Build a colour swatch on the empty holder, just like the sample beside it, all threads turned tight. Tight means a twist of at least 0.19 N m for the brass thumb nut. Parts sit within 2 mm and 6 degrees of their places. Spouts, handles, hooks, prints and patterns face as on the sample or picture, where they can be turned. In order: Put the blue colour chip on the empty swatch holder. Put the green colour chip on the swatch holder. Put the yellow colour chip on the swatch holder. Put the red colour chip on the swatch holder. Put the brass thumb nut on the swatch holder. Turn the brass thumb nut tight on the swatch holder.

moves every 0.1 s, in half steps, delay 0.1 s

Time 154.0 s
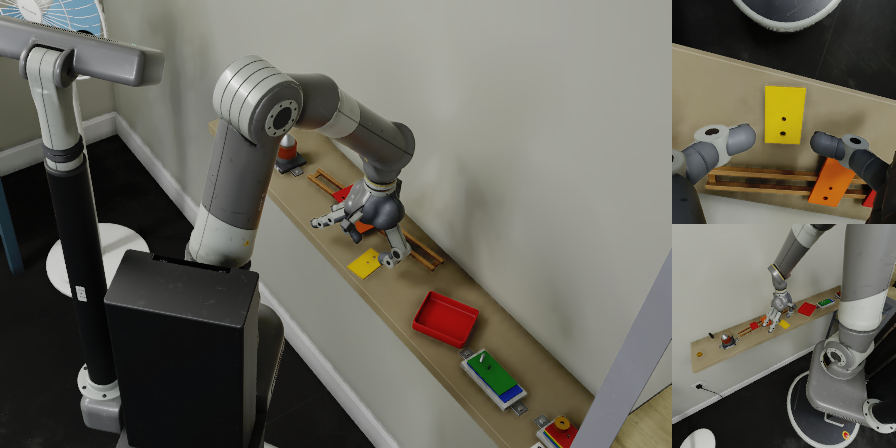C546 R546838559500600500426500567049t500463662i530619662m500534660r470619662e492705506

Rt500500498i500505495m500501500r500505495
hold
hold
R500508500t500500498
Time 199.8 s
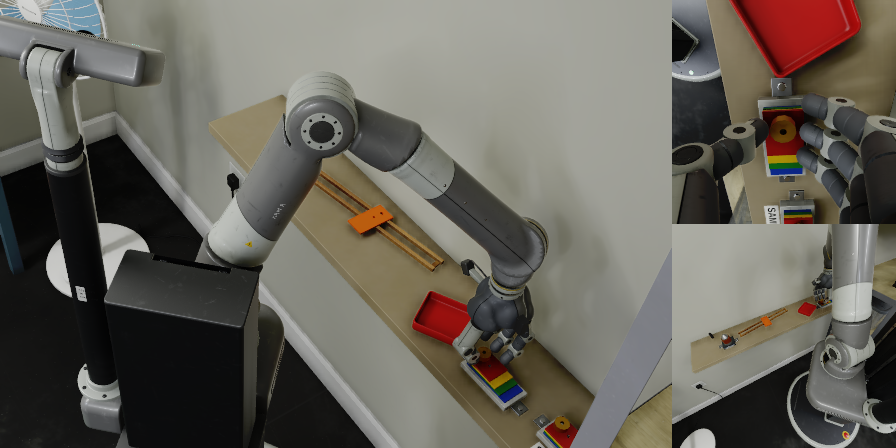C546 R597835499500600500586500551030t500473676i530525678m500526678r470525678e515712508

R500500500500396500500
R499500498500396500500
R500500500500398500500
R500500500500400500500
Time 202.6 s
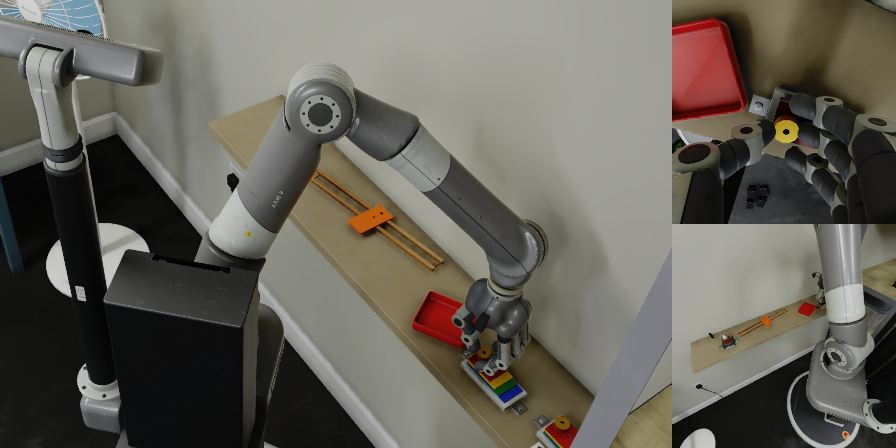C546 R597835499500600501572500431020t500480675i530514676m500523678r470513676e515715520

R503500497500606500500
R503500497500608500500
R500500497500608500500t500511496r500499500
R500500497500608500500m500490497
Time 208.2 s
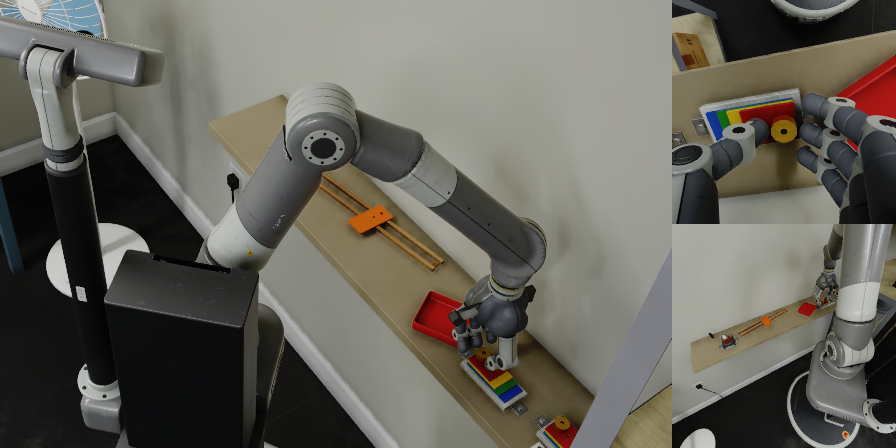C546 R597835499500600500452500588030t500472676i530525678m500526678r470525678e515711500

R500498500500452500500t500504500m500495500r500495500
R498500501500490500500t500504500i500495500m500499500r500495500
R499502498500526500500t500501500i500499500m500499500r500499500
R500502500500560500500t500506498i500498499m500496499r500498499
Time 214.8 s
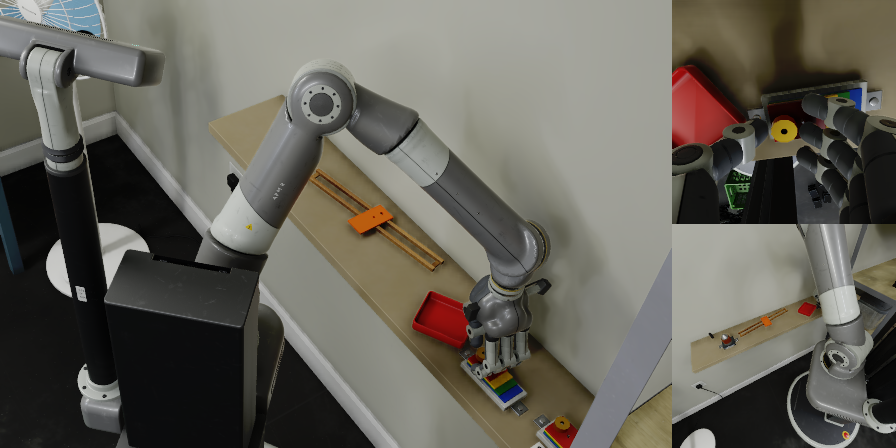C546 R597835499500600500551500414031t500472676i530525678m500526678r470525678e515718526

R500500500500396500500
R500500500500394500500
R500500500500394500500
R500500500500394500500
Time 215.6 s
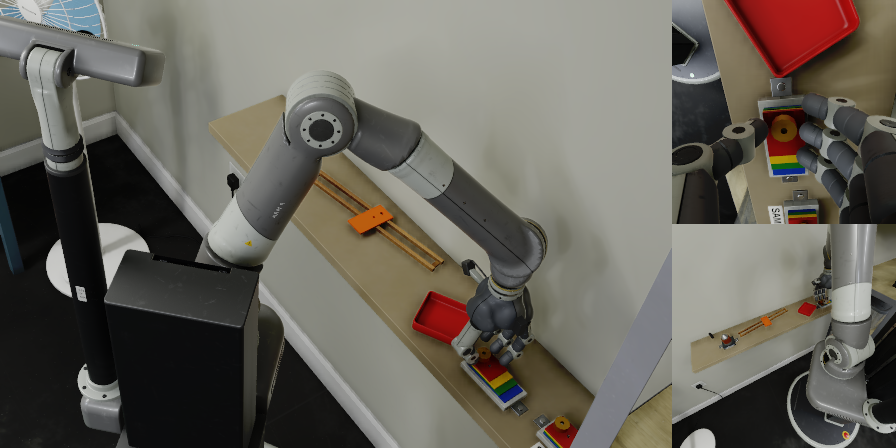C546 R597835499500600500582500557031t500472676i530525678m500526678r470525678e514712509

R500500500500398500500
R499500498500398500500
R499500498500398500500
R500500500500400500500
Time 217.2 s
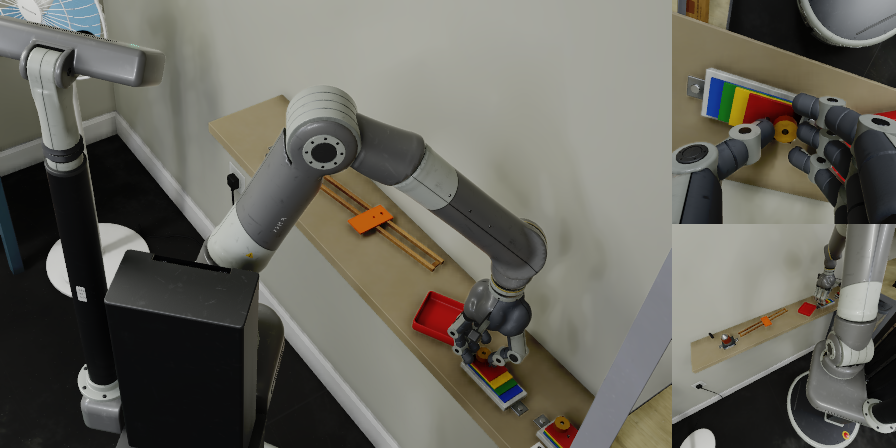C546 R597835498500600500422500562021t500479675i530516676m500522678r470516676e515711499

R498500501500570500500m500490497
R497500503500596500500i500499500r500499500
R497500503500604500500
R498500501500604500500
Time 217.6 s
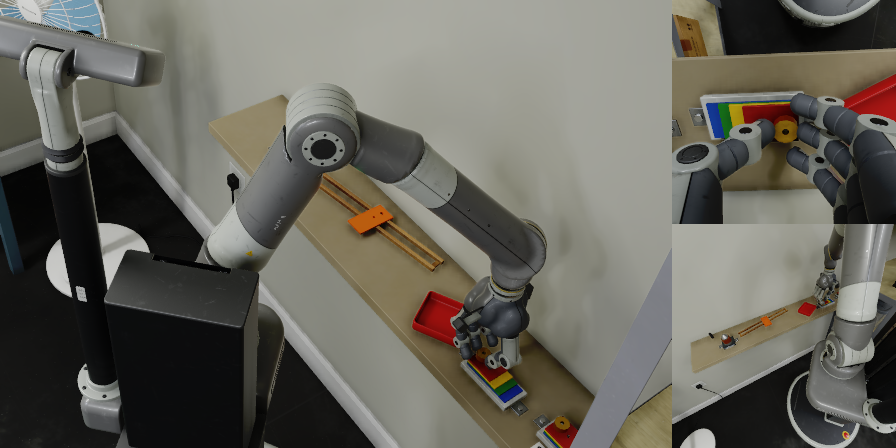C546 R597835498500600500457500590020t500479675i530514676m500522678r470514676e515711501

R500500503500604500500
R500500503500604500500e502504527
R501500502500602500500t500511496
R501500502500602500500
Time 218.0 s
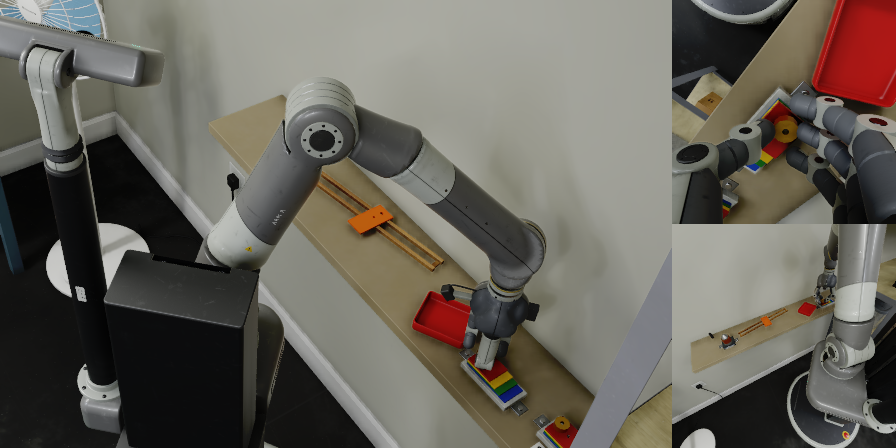C546 R597835498500600500535500594020t500479675i530514676m500522678r470514676e515712505

R501500502500602500500
R501500502500602500500m500489497
R503500500500604500500
R503500500500604500500
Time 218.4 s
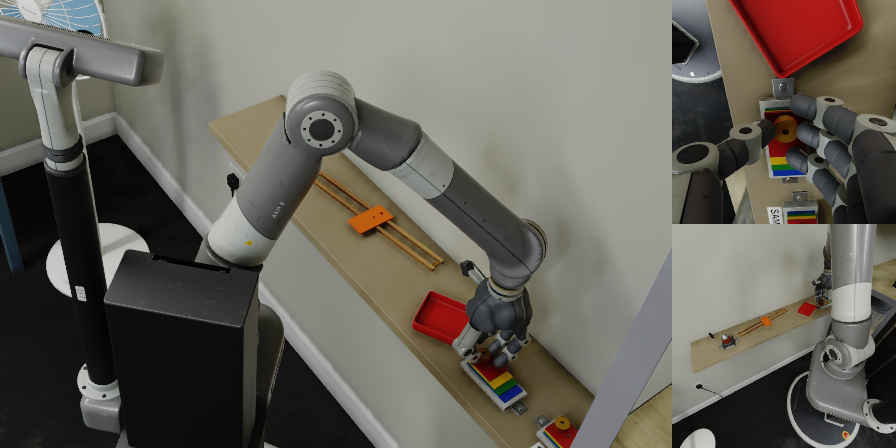C546 R597835499500600500591500541020t500479675i530514676m500522678r470514676e515713511

R503500500500602500500
R502500499500602500500
R502500499500602500500e501514541
R502500499500604500500
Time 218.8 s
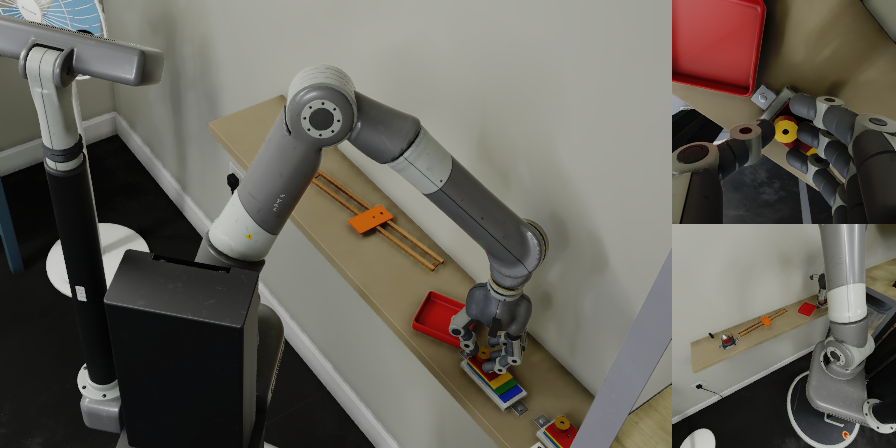C546 R597835499500600500593500463020t500479675i530514676m500522678r470514676e515714517

R503500497500604500500
R500500497500602500500
R500500497498602501500
R500500497498604501500
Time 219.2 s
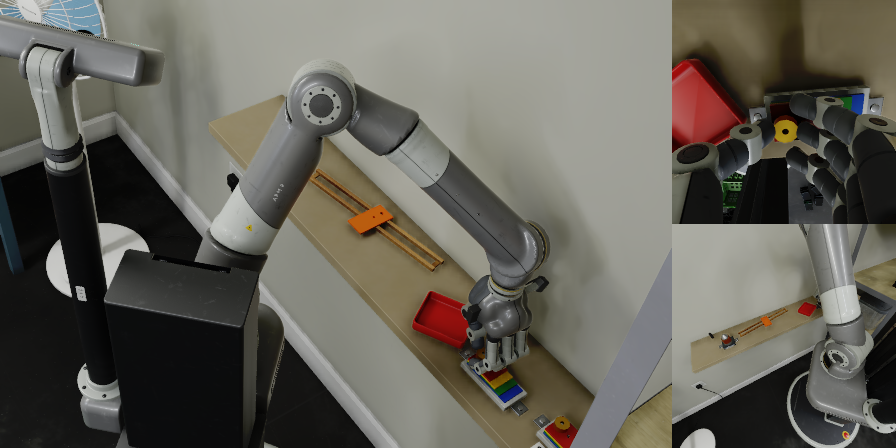C546 R597835499500600501548501412020t500479675i530514676m500522678r470514676e515718527

R500500497500604500500
R499500496500602500500i500499500
R497500497500602500500
R497500497500604500500
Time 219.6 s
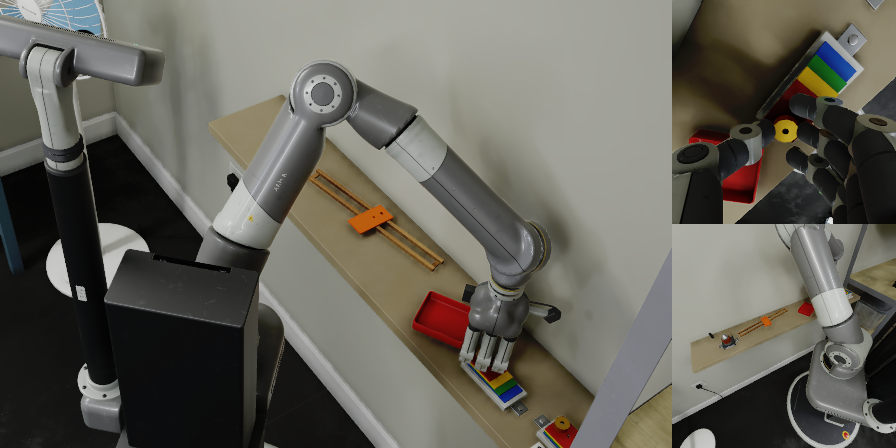C546 R597835499500600500461501408020t500479675i530514676m500522678r470514676e516726539

R497500497500604500500r500499500
R497502497500602503500e517566559
R496500498500602503500
R496500498500604500500
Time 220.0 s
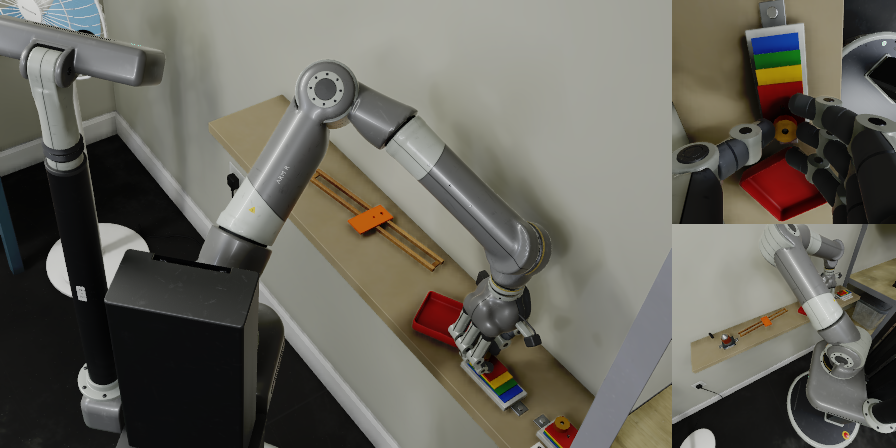C546 R598835499500600500407500464020t500479675i530513676m500522678r470513676e519738552

R496502498500604500500
R497500500501602502500
R497500500501602502500
R497502500501604502500m500489496
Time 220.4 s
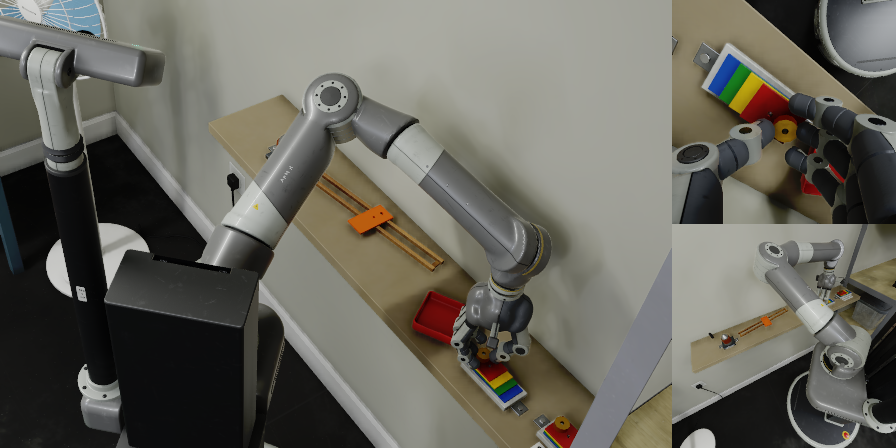C546 R597835499500600500409501541020t500479675i530513676m500522678r470513676e523753562

R497500500501604502500
R498500501501576502500
R498500501500532500500
hold
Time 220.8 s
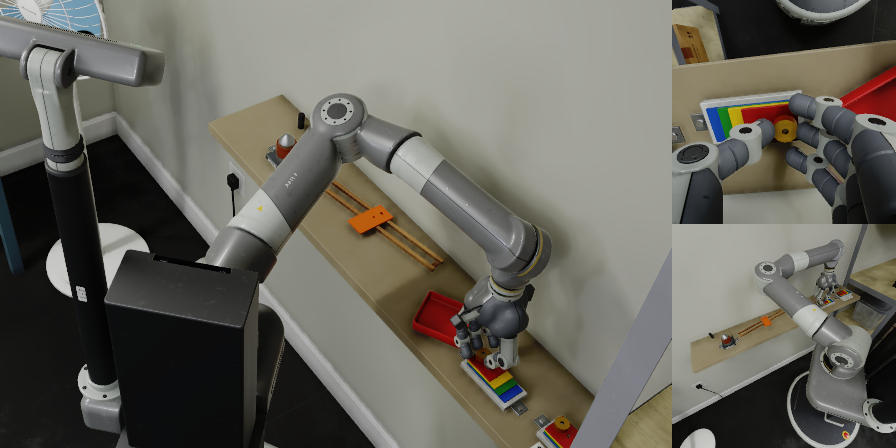C546 R597835499500600500458500591020t500479675i530513676m500522678r470513676e527768568

hold
Rt500508498m500492498
R498498501t500502499m500498499e504510502
Rt500499500i500501500m500501500r500501500
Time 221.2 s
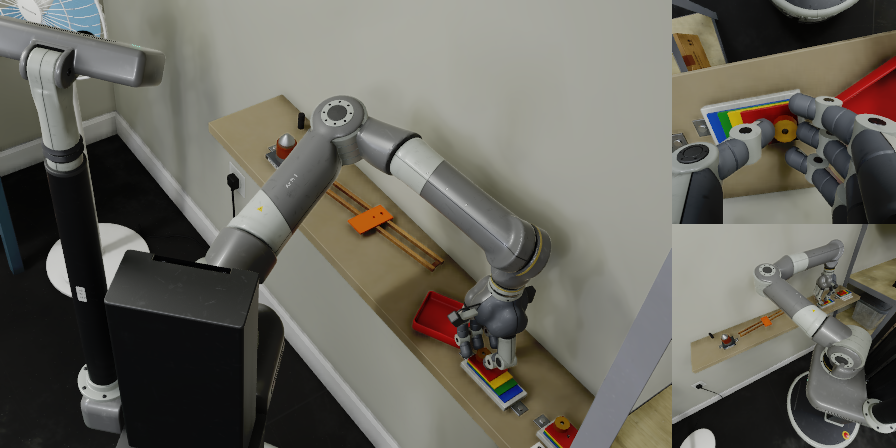C546 R597835499500600500461500592021t500478675i530513676m500522678r470513676e526769568

R500500500500490500500t500498500i500503500m500502500r500503500
R500500500500452500500t500497500i500504500m500503500r500504500
R500500500500414500500t500497499i500505500m500504499r500505500
R500498500500398500500t500497499i500503500m500502499
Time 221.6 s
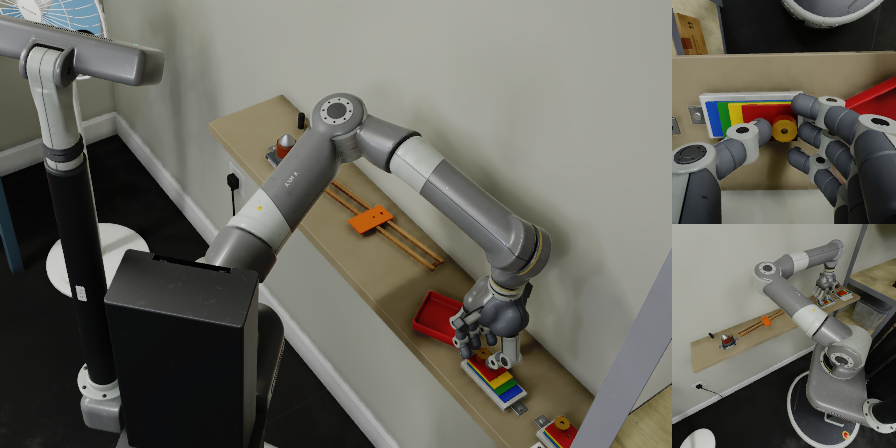C546 R597835499500600500439500579026t500475676i530516676m500525678r470516676e526767568

R499498498500394500500m500501500r500502500
R499500498500394500500t500499500i500505501r500505501
R500500500500396500500t500499501i500506502r500506502
R500498500499396498500i500506502m500499500
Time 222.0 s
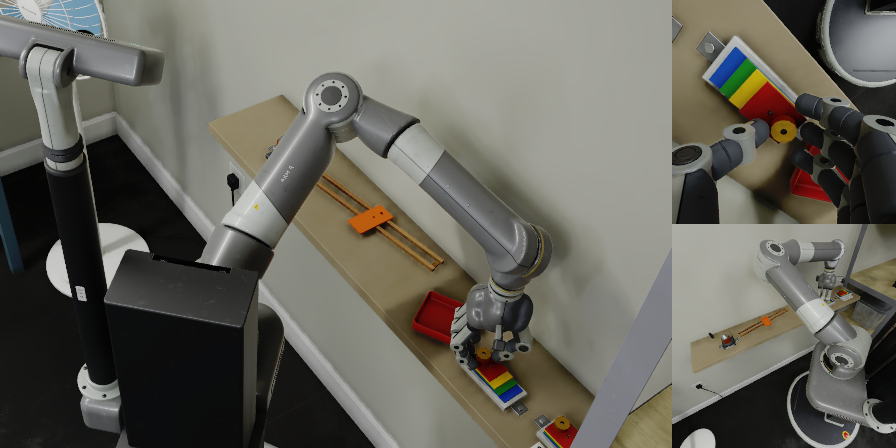C546 R597835499500600501400500510030t500473675i530520676m500527678r470520676e522750561

R498498501499396498500r500503501
R498500501500396500500i500502501r500502501
R500500500500396500500
R500498500499396498500i500501500
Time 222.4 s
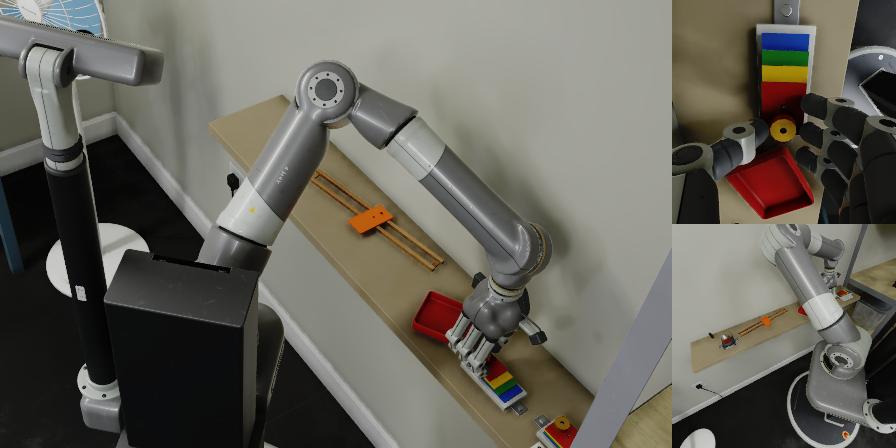C546 R597835499500600501424500434030t500472676i530525678m500526678r470525678e519736550

R500498500499396498500
R500498500500396500500
R500500500500396500500
R500500500500396500500
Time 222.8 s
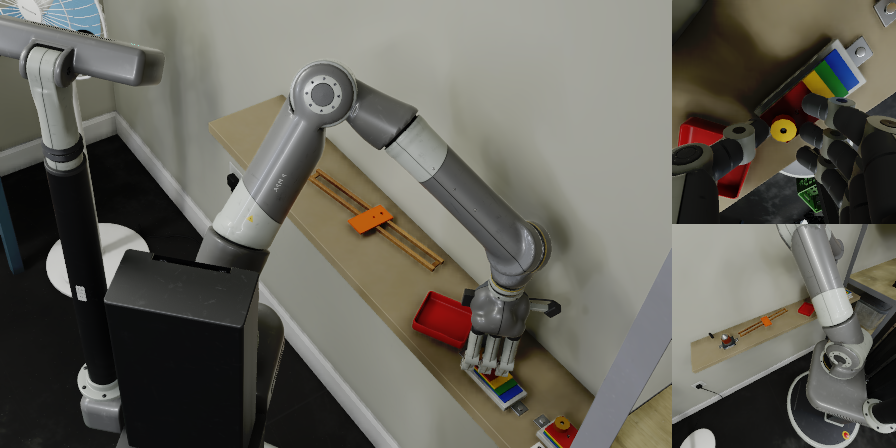C546 R597835499500600500486500401030t500472676i530525678m500526678r470525678e516724537

R498498501500396500500
R500498500500396500500
R500500500500400500500t500504500i500496500m500496500r500496500
R500500500500424500500t500505500m500495500r500495500
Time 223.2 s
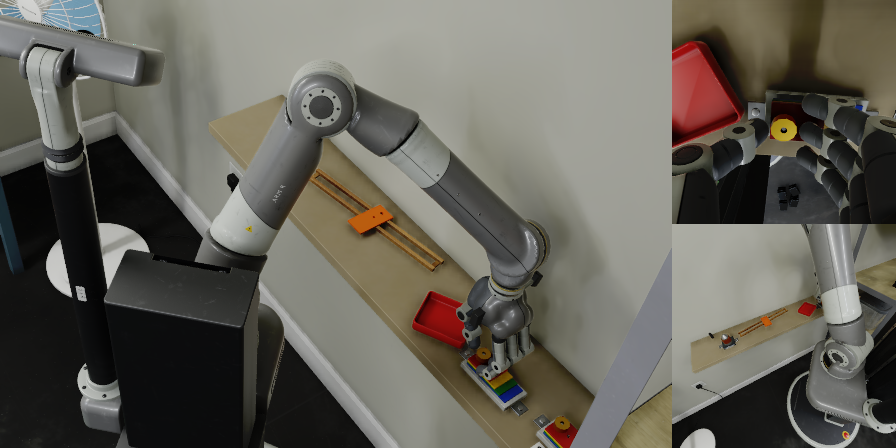C546 R597835499500600500569500428030t500473676i530525678m500526678r470525678e515717525

R500500500500454500500t500505500i500495500m500495500r500495500
R499500498500480500500t500505500i500495500m500495500r500495500
R499502498t500502499i500499500m500499500r500499500
R500502500t500507497i500499499m500497498r500498498
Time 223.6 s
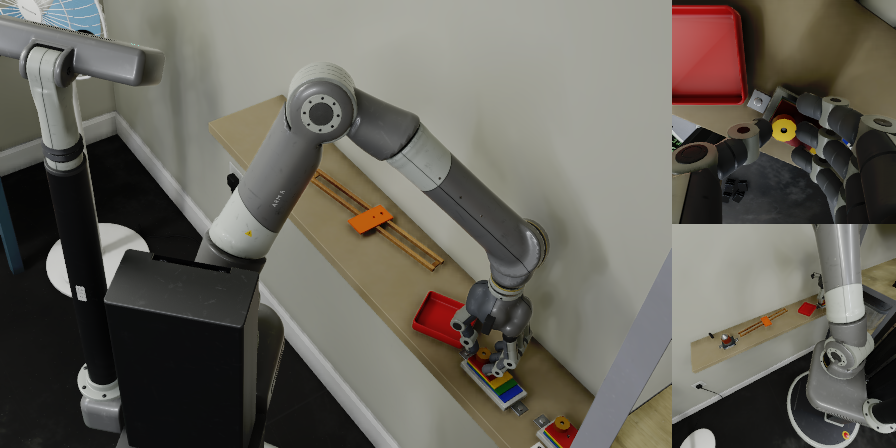C546 R597835499500600500588500453022t500477676i530519678m500522679r470519678e515715520

Rt500511495i500497498m500494497r500496498
Rt500512495i500496498m500493497r500495498
Rt500512496i500496499m500492498
R502500499500508500500
R502500499500542500500
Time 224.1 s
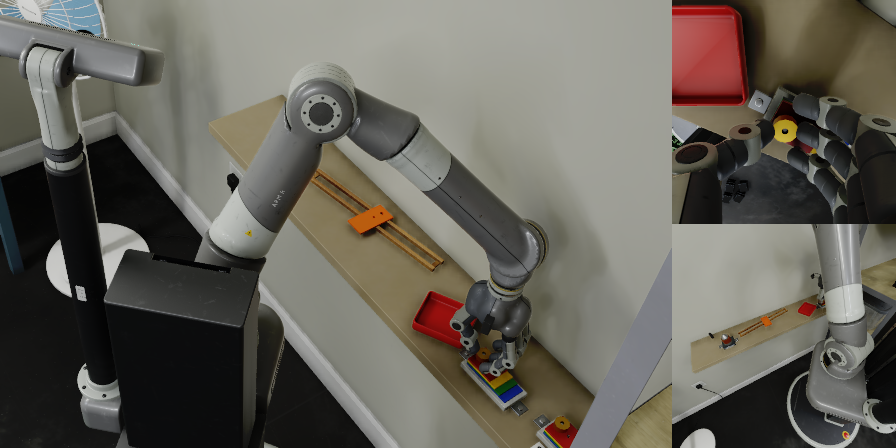C546 R597835499500600500588500452020t500479675i530516676m500522678r470515676e515715520

R502500499500580500500m500490498r500499500
R502500499500598500500i500499500e503520547
R500500497500600500500m500490497r500499500
R500500497500600500500r500499500
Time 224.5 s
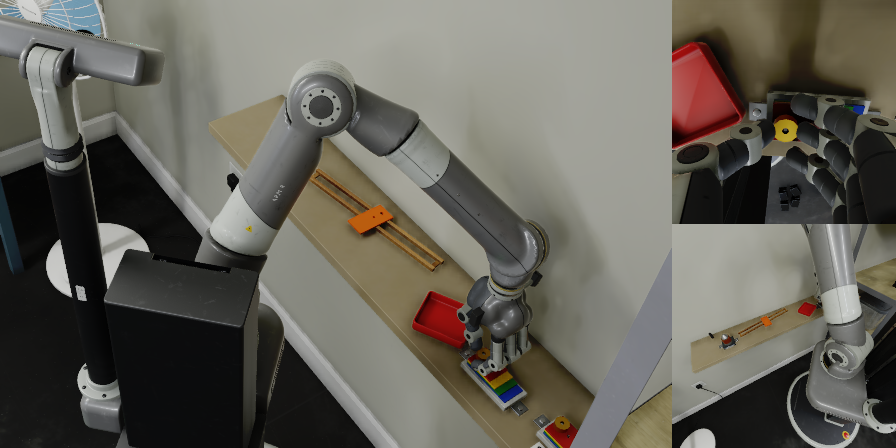C546 R597835499500600500562500421020t500479675i530515676m500522678r470514676e515718526

R500500497500602500500t500511496m500490497
R500500497500602500500
R500500497500602500500
R499500496500602500500
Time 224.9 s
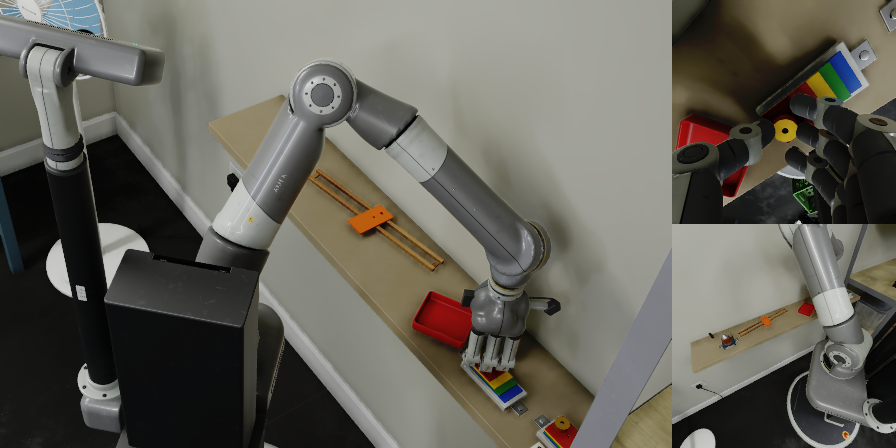C546 R597835499500600500490500401020t500479675i530514676m500522678r470513676e516724537

R497500497500602500500e512556563
R497500497500600500500
R499500498498600501500
R499500498501602502500
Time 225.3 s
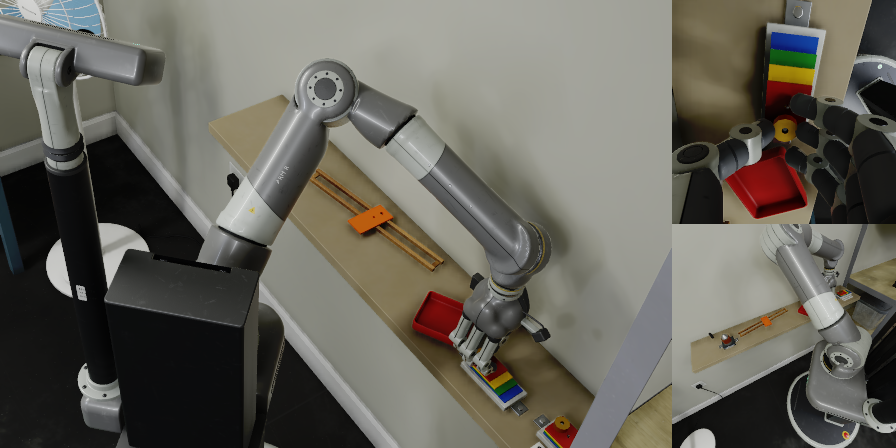C546 R597835499501600500418501443020t500479675i530514676m500522678r470513676e518736551

R497502497501602502500
R496500498500602500500m500489497
R497500500500602500500
R497500500500602500500
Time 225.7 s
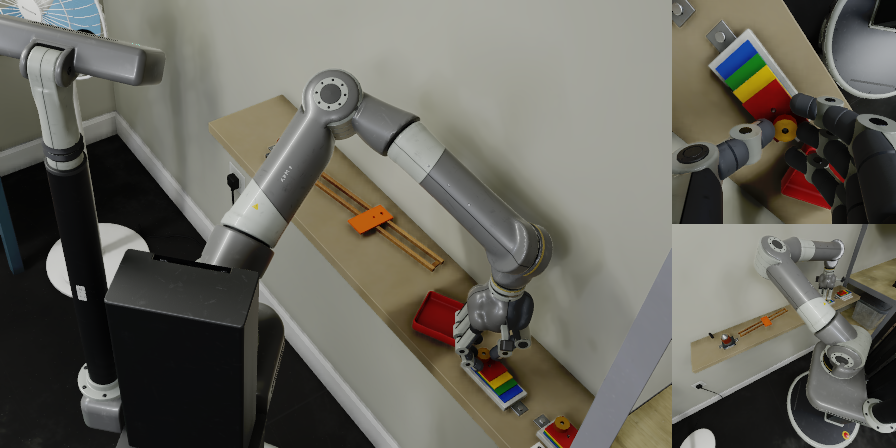C546 R597835499500600500401500516020t500479675i530514676m500522678r470513676e522750561

R497502500501602502500
R496502498501602502500
R495500497501596502500
R496502498501560502500i500499500r500499500
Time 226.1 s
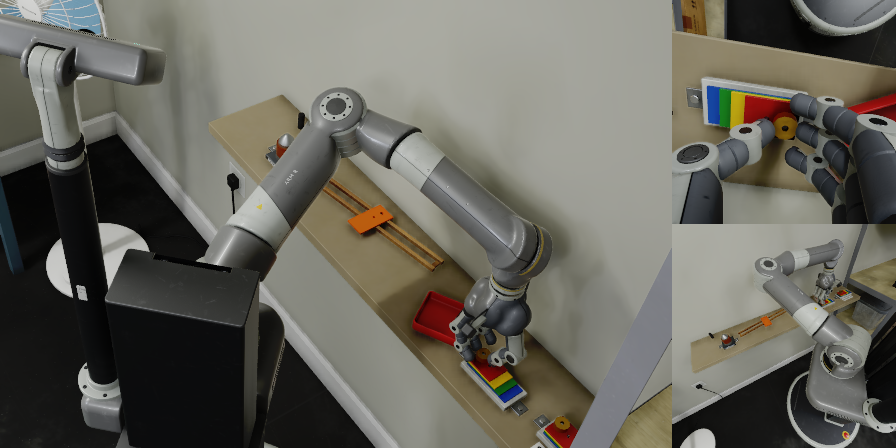C546 R598835499501600500440500580019t500479675i530514676m500521679r470513676e526765567

R496502498
R494500500500506500500m500489496
R500500500500498500500
hold
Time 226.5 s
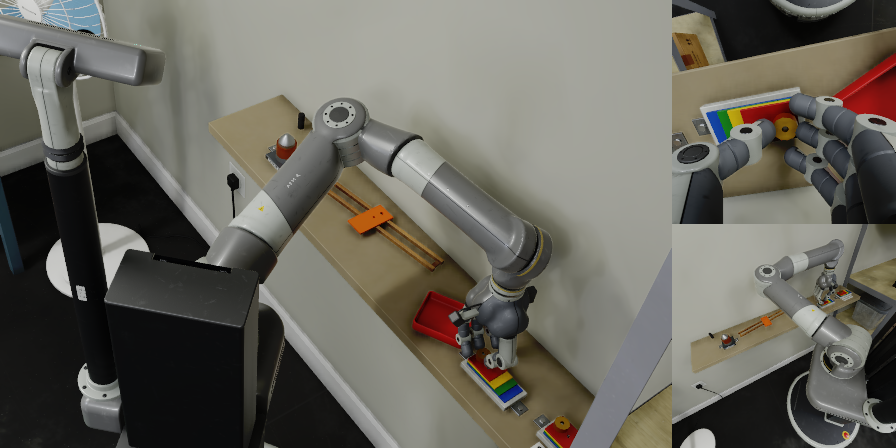C546 R598835499501600501461500592019t500480675i530513676m500522679r470512676e527770568

hold
hold
hold
R496498501500504500500t500505499m500494498e498508504
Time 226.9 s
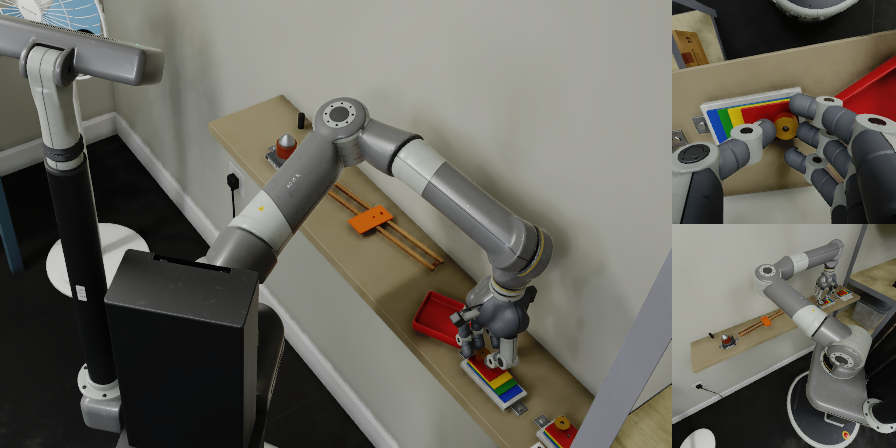C546 R598835499500600500460500592019t500480675i530513676m500522679r470512676e527770568

R493498504t500499500m500499500e499520508
R494500502498502501500t500499500i500502500m500502500r500502500e501522507
R494500500498494501500t500498499i500503500m500503500r500503500e503514503
R494500500500460500500t500498499i500505500m500505500r500505500
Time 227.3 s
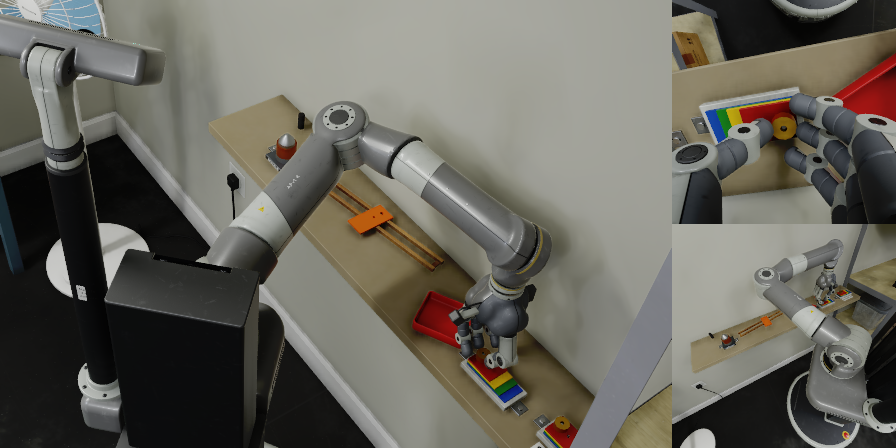C546 R598835499500600500460500591023t500477676i530514676m500523679r470513676e528773569

R497500500500422500500t500496500i500508501r500509501
R498500501500404500500t500495501i500508502m500502500r500509502
R501500502500402500500t500494501i500507502r500508502
R500498500500402500500m500499499
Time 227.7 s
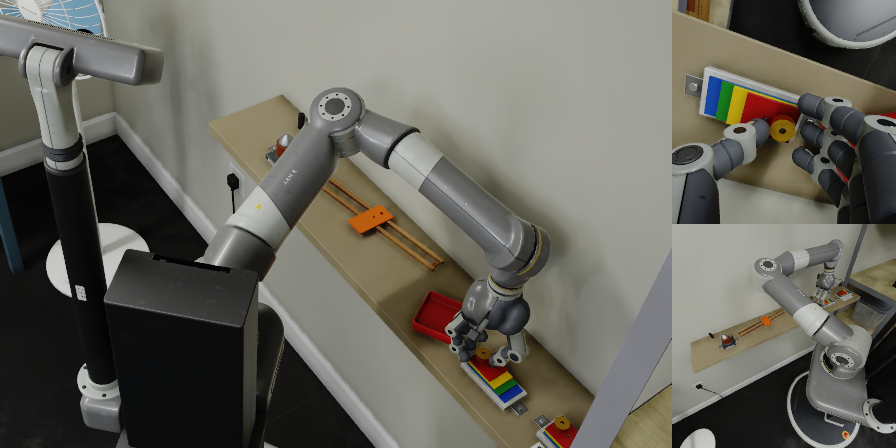C546 R597835499500600500415500553031t500473676i530522677m500527679r470522677e525764567

R500498500500402500500t500499500
R500498500500404500500t500501500i500502500r500502500
R500500500499410498500t500501500i500501500r500501500
R500502500499444498500t500502500
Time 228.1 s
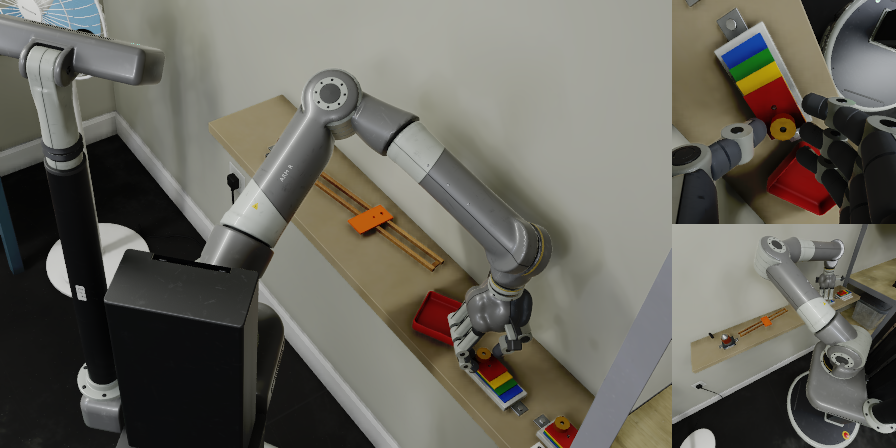C546 R597835499500600500402500481032t500471676i530525678m500526678r470525678e522748560

R500504500t500504500i500496500m500497500r500496500
Rt500512500i500488500m500489500r500489500
R500502500t500512500m500489500r500489500
R500500500500502500500t500503499i500500499m500500499r500499500
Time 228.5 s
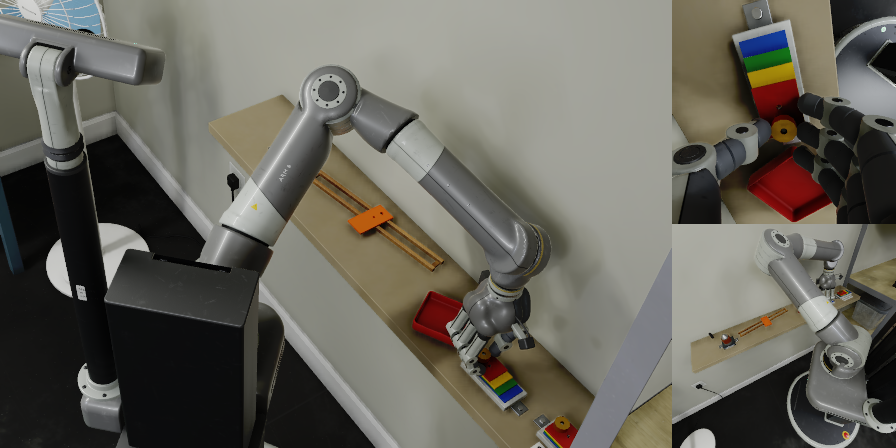C546 R597836499500600500406500466022t500477676i530519678m500521678r470519678e520744557

Rt500512494i500498498m500495497r500498498
R497502500500502500500t500523489i500493496m500488495r500493496
R497500500t500527486i500489495m500484494r500489495
R496498498500502500500
